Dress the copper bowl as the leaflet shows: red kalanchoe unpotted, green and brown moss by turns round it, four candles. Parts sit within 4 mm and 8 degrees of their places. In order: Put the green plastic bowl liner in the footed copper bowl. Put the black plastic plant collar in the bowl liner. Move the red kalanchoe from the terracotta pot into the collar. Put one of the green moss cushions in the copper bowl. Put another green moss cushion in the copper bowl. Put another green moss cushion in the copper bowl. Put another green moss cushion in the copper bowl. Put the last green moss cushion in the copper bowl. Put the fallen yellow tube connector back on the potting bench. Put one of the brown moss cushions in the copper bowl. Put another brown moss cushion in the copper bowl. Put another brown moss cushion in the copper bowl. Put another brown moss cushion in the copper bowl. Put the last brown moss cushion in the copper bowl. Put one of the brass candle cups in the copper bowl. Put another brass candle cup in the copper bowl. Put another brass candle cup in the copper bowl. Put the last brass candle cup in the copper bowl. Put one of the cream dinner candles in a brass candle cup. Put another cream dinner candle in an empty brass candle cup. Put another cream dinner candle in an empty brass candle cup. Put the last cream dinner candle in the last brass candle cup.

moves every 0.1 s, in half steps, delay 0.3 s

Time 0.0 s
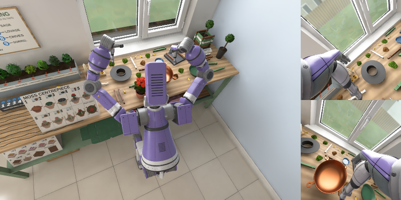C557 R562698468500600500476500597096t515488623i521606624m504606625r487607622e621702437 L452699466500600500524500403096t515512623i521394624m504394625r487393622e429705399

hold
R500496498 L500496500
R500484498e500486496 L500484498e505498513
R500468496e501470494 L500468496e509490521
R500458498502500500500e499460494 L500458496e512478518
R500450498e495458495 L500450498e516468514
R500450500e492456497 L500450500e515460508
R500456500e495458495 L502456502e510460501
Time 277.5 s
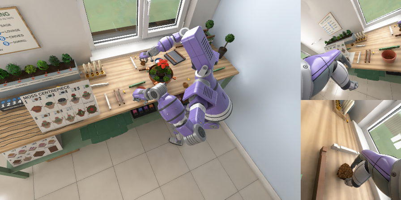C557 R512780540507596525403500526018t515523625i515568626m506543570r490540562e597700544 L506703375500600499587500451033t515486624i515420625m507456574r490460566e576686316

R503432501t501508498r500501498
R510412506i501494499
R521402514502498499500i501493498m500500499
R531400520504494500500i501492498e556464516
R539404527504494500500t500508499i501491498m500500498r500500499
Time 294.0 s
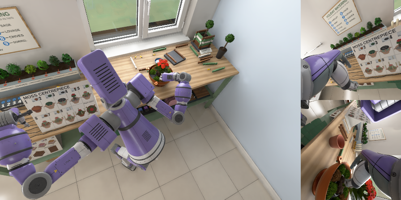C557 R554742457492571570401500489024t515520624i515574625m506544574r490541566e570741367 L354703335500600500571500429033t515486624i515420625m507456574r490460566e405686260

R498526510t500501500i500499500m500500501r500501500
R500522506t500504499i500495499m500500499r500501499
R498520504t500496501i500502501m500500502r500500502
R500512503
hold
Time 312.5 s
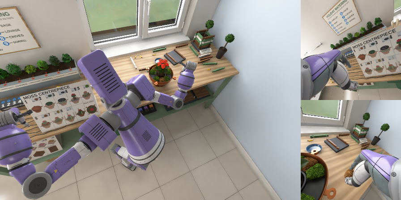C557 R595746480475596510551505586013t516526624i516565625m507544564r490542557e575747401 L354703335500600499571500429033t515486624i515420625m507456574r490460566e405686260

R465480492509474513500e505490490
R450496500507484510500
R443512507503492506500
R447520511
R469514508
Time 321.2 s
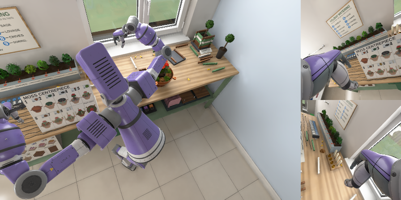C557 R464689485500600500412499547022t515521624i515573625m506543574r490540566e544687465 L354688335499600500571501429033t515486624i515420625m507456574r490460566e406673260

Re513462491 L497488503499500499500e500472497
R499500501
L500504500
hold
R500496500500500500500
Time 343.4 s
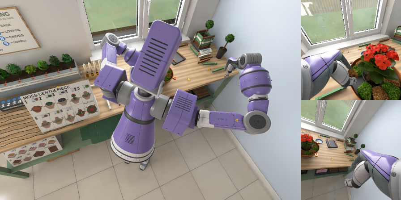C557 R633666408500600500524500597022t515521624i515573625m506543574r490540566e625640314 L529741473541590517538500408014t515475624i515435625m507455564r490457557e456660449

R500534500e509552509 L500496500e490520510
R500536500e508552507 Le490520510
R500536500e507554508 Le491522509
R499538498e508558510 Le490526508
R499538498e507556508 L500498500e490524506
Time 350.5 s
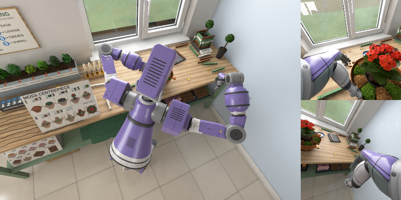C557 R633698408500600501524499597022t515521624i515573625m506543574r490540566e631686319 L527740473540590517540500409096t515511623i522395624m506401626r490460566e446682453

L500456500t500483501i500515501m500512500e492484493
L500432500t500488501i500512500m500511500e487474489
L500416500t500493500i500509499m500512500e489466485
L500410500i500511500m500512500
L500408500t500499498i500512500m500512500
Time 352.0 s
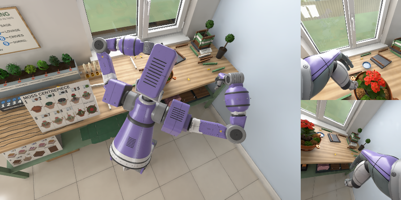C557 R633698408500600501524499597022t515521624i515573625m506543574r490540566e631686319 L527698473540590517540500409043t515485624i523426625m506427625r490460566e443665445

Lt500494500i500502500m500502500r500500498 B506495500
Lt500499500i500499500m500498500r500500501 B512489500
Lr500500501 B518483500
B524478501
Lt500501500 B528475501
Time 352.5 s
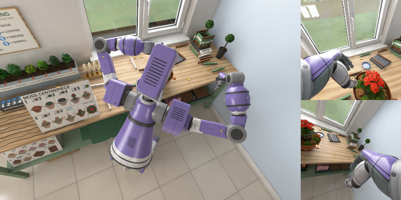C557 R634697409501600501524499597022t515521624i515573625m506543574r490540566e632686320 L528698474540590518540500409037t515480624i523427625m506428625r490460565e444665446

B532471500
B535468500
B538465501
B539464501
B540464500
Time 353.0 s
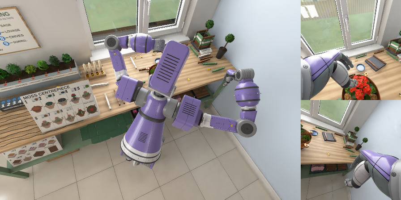C557 R652697418501600501524499597022t515521624i515573625m506543574r490540566e648686328 L546698482540590518541500409039t515480624i523426625m506425625r490460566e461665453

B539464500
B538465501
L499500498 B536467501
B532471501
B528475500
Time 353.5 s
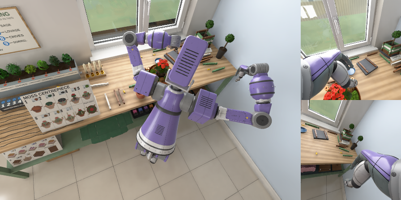C557 R679698431500600501524499597022t515521624i515573625m506543574r490540566e674686340 L572698495540590518541500409039t515480624i523426625m506425625r490460566e486665466

B524478500
B518483500
B512489500
B507494500
hold
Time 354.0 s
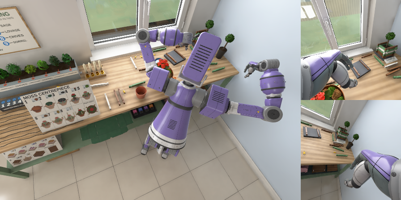C557 R698698440500600501524499597022t515521624i515573625m506543574r490540566e695686350 L592699504540590518541500409039t515480624i523426625m506425625r490460566e507665475

hold
hold
hold
hold
L474502523498498496500
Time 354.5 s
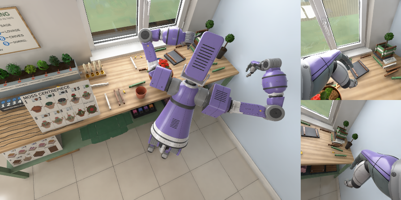C557 R701698441500600501524499597022t515521624i515573625m506543574r490540566e699686352 L594698505540590518541500409039t515481624i523426625m506425625r490460566e511665477

L448506547495494496500
L430508564494492494500
L423508572493492492500e436546487
L420508571493492492500e444544485
L420508569493490492500e449538482
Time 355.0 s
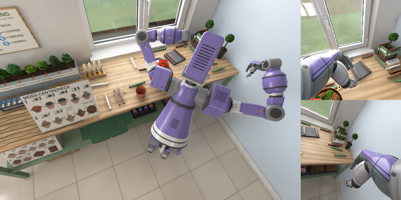C557 R701698441500600501524499597022t515521624i515573625m506543574r490540566e699686352 L587699512542589517543497410040t515481624i523426625m506425625r490460566e506668476

L417512564494490494500e455534481
L415516556494490497500e460532481
L409522546495490498500
L406526536497490499500
L403528531497490499500
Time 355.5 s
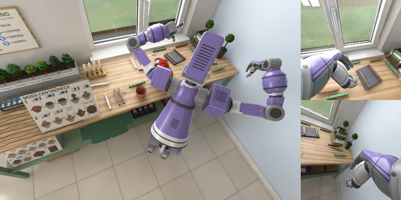C557 R701698441500600501524499597022t515521624i515573625m506543574r490540566e699686352 L565702531546587515550488414040t515481624i523426625m506425625r490460566e491679472

L400530530496490500500
L401532527496490502500
L401532527496488502500
L400530525496488502500
L404528521498490501500
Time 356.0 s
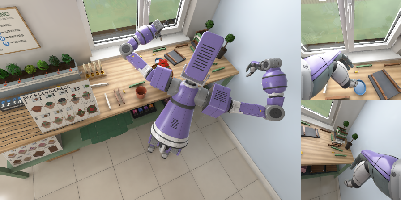C557 R701698441500600501524499597022t515521624i515573625m506543574r490540566e699686352 L539709540546588515557484420040t515481624i523426625m506425625r490460566e480687464

L401530511497490504500
L401530502497490506500
L401528491497490506500
L403526481497488506500
L402528476495488507500
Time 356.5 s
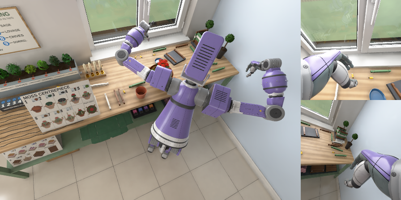C557 R701698441500600501524499597022t515521624i515573625m506543574r490540566e699686352 L511718545542589516565483426040t515481624i523426625m506425625r490460566e472694457

L400528475495490507500
L401528477495490507500
L400528475495490507500e482522464
L400528475496490509500e486516467
L399528474496490509500
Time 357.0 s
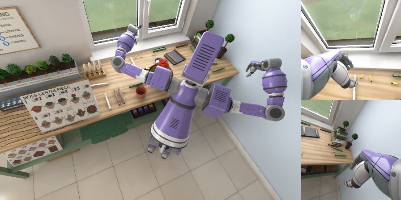C557 R701698441500600501524499597022t515521624i515573625m506543574r490540566e699686352 L484725539535592517573484434040t515481624i523426625m506425625r490460566e467703447

L401526470495490507500
L407522464495490507500
L412516457496490509500
L414512447494490510500
L418508438492490511500e491512464
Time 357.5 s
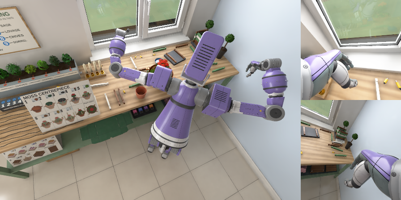C557 R701698441500600501524499597022t515521624i515573625m506543574r490540566e699686352 L457733532528595515580486441040t515481624i523426625m506425625r490460566e463708438

L419506432492490511500
L420504430492490511500
L422504429492490511500
L423504431492492511500
L421504432491492509500
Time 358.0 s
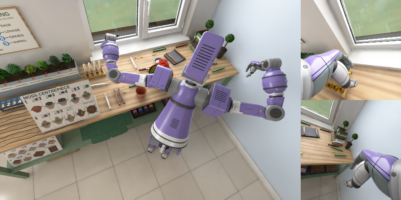C557 R701698441500600501524499597022t515521624i515573625m506543574r490540566e699686352 L434735515517598512586491450040t515481624i523426625m506425625r490460566e461713429

L424504432491490509500e496498472
L423506431492490511500
L424510432492492511500
L430516440492492511500
L443534451493492508500
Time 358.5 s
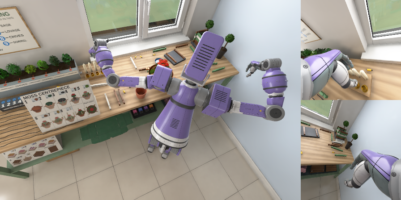C557 R701698441500600501524499597022t515521624i515573625m506543574r490540566e699686352 L412737496508600505591495458040t515481624i523426625m506425625r490460566e461716420

L460554465496494505500
L477576479
L491588491499500503500
L497582499
L501564502e504516491
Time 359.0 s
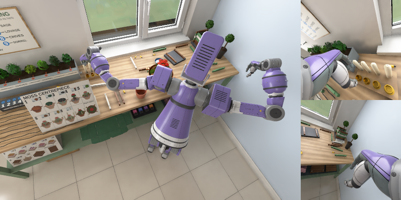C557 R701698441500600501524499597022t515521624i515573625m506543574r490540566e699686352 L396746482501600500593499464040t515481624i523426625m506425625r490460566e461718414

L500536500
hold
hold
hold
hold
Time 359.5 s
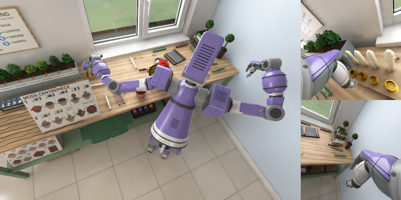C557 R701698441500600501524499597022t515521624i515573625m506543574r490540566e699686352 L396763481500600500593500464040t515481624i523426625m506425625r490460566e462723411

L509526511
L514552522
L512560518
L506550511
L502528504
L500508500
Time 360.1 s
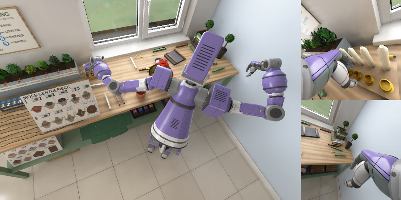C557 R701698441500600501524499597022t515521624i515573625m506543574r490540566e699686352 L398770484500600500593500464040t515481624i523426625m506425625r490460566e463725412

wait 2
Lt500497500i500502500m500503500
Lt500495500i500505500m500505500
Lm500505500
Lt500496500i500505500m500505500
Lt500496500i500505500m500505500
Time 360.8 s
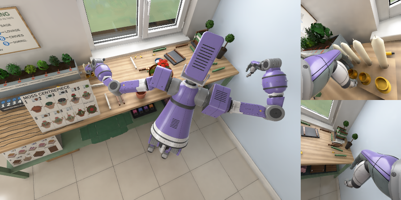C557 R701698441500600501524499597022t515521624i515573625m506543574r490540566e699686352 L398775485500600500593500464039t515480624i523426625m506426625r490460566e463727413

Lt500496500i500505500m500505500
Lt499496500i500505500m500505500
Lt499496500i500505500m500505500
Lt500496500i500505500m500505500
Lt500499500i500501500m500501500
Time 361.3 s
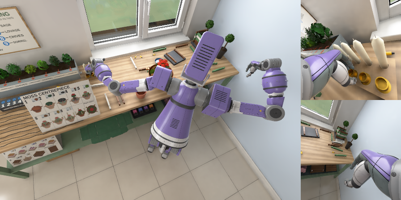C557 R701698441500600501524499597022t515521624i515573625m506543574r490540566e699686352 L398775485500600500593500464024t516473624i523434625m506434625r490460566e463727413

Lt501495498i500502499m500502498r500500499
Lt501490497i499504498m500504497r500500497
Lt501488496i499505498m500505497
Lt501489497m500505498r500500497
Lr500500497
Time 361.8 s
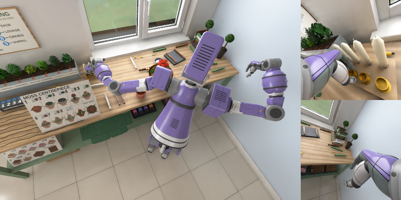C557 R701698441500600501524499597022t515521624i515573625m506543574r490540566e699686352 L398775485500600500593500464019t515472625i524437626m506437626r490460566e463727413

Li499506499
Lr500500497
L500496500
L500472500r500499497
L503446501
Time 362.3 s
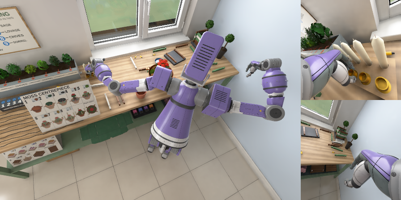C557 R701698441500600501524499597022t515521624i515573625m506543574r490540566e699686352 L398775485500600500593500464017t515470624i524438625m506437625r490460561e463727413

L510434501500504500500
L520434503500510500500r500499498
L541430507500520500500e496482480
L561424512500530500500
L573420512500536500500
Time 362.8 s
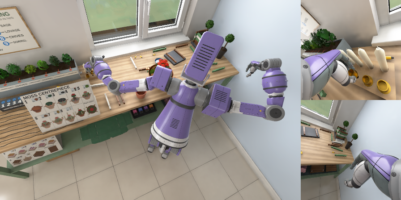C557 R701698441500600501524499597022t515521624i515573625m506543574r490540566e699686352 L399766485500600500593500463017t515470624i524438626m506437625r490459558e462725413

L575420511499538498500
L576422513499538498500
L576426513499540498500
L576436513499540498500
L577446515499540498500
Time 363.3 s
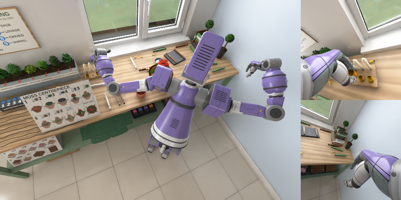C557 R701698441500600501524499597022t515521624i515573625m506543574r490540566e699686352 L415745488499600500579501439017t515470624i524438626m506437625r490458556e462722407

L575466516499538498500
L577480515502538499500e500500500
L576492513501538497500e500498496
L576498513499538498500e500502504
L577502515499540498500e501508506
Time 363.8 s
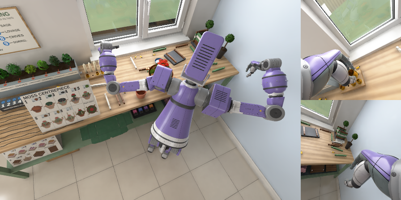C557 R701698441500600501524499597022t515521624i515573625m506543574r490540566e699686352 L435729492499600500552500414017t515470624i524438626m506437625r490458556e461720409

L576502513499538498500
L577500512499538498500
L576500513502538499500
L574500514502538499500
L577500515499540498500
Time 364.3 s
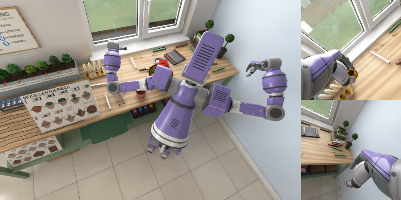C557 R701698441500600501524499597022t515521624i515573625m506543574r490540566e699686352 L456728495499600500518500402017t515470624i524438626m506437625r490458556e462721409

L577498515499540498500
L577498515500538500500
L576500513500538500500
L577500512499538498500
L573500512501538497500e498482526
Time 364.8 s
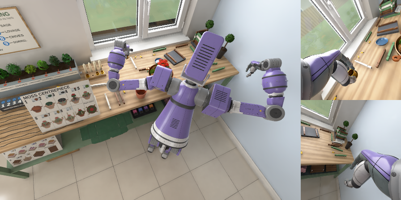C557 R701698441501600501524499597022t515521624i515573625m506543574r490540566e699686352 L477728499500600500481500402017t515470624i524438626m506437625r490458556e461720415

L574500514502538499500
L576500513500538500500
L577500512500538500500
L576500513499538498500
L574500514499538498500
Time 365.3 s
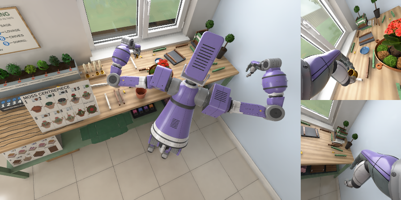C557 R701698441501600501524499597022t515521624i515573625m506543574r490540566e699686352 L498728503500600501448500415017t515470624i524438626m506437625r490458556e461716423

L574500514502538499500
L576502513502538499500
L576506513499538498500
L573512512499536498500
L576522513500538500500t500490498i499507497m500504499r500499499
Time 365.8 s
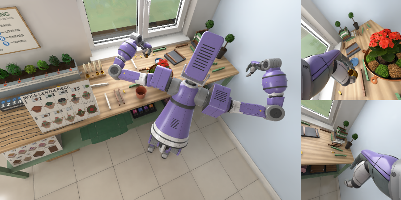C557 R701698441501600501524499597022t515521624i515573625m506543574r490540566e699686352 L519728507500600500421500439017t515470624i524438626m506437625r490458556e463709436

L574528514502538499500
L577532512502538499500
L576532513500536500500
L576534513500538500500e547478565
L574534514500538500500
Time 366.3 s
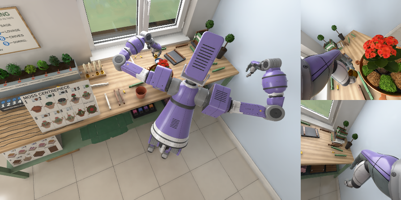C557 R701698441501600501524499597022t515521624i515573625m506543574r490540566e699686352 L539733510500600500404500472017t515471624i524439625m507437625r490457555e469700452

L563530511501532497500
L548520508501524497500
L524510503500512500500
hold
hold
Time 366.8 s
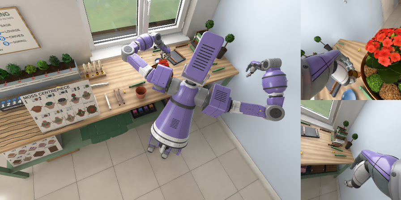C557 R701698441501600501524499597022t515521624i515573625m506543574r490540566e699686352 L559742514500600500400500505017t514471624i524439625m507437625r490457555e482694468

L498500501
L500502500t502489497i499505499
L503510501
L504518500
L503518501
